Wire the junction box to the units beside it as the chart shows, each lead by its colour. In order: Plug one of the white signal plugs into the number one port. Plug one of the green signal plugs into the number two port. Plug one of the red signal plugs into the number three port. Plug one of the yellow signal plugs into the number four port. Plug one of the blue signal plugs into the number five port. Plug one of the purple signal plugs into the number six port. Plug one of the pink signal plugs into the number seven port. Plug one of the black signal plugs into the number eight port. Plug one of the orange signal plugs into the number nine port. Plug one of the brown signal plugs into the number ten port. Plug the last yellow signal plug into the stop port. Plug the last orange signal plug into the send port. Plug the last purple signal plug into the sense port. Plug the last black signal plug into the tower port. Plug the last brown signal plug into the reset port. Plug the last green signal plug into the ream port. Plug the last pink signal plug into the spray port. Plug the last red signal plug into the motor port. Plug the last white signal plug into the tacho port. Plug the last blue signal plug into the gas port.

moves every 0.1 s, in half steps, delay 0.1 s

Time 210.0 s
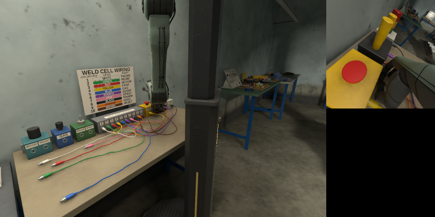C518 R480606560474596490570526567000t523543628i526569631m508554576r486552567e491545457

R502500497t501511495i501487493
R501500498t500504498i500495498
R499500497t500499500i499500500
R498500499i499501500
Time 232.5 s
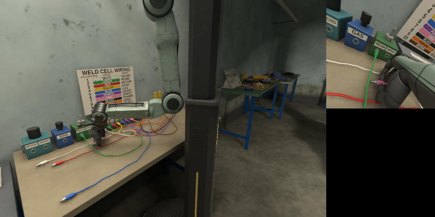C518 R402614449495600497453500588000t521542628i527568630m508554576r486551568e508548429

R512468516499500502500
R496448511495504504500
R490442513492512502500
R488452514487524502500
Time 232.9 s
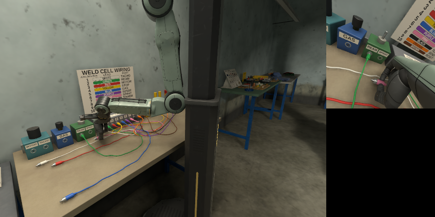C518 R404605453494600495455502589001t522541628i524568630m508554576r486551568e512548428

R488478509482536503500
R491500504480544507500
R494506503482548508500
R494504503483548509500t501516492
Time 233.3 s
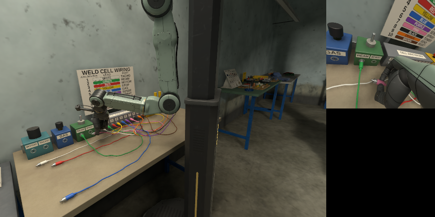C518 R402602454487598484482513597001t522541628i524568630m508554576r486551568e506549428

R494504503486550508500
R494504503488550505500
R492504502490550501500
R492504502491552500500
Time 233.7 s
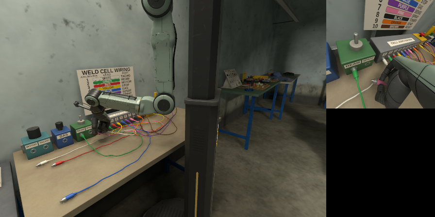C518 R400602455474595482519524595001t521542628i524568630m508554576r486551568e499549428

R491504504493552496500
R491504504494552494500
R492504502493554492500
R491504504491552488500
